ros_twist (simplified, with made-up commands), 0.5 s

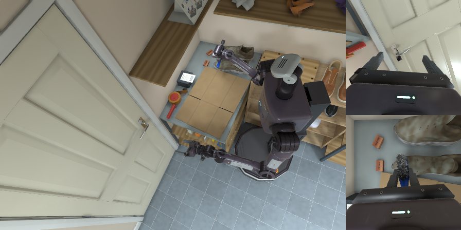R 323 -609 976, -7 -42 -90, -95 31 -8, 28. L 659 127 997, 93 -28 -25, 37 78 50, 110. Base. Camera 390 552 2394, 21 -43 -88, -97 0 -23

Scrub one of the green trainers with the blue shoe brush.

right_twist: {linear: {x: -0.055, y: 0.027, z: -0.021}, angular: {x: 0.02, y: 0.00, z: 0.02}}
right_gripper: {position: 0.018}
left_twist: {linear: {x: 0.000, y: 0.000, z: 0.000}, angular: {x: 0.00, y: 0.00, z: 0.00}}
left_gripper: {position: 0.110}
cmd_vel: {linear: {x: 0.000, y: 0.000}, angular: {z: 0.000}}
